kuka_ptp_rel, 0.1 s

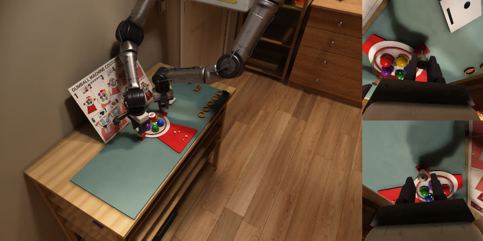R joints 36 18 -67 63 43 -69 59, 495 -133 79, 0 0 -100, -27 -96 0, 36. L joints 30 -6 -89 65 31 -74 -56, 299 -131 68, 0 0 -100, -70 71 0, 24. Torso joints 698. Base. Camera 1185 494 999, -62 -37 -69, -51 86 0

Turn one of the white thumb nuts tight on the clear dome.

R: PTP_REL {A1 -0.06, A2 -0.20, A3 -0.01, A4 -0.49, A5 -0.03, A6 0.29, A7 -0.18}
L: PTP_REL {A1 -0.07, A2 -0.05, A3 -0.03, A4 -0.22, A5 -0.03, A6 0.17, A7 -0.05}
L: GRIP(19.1)
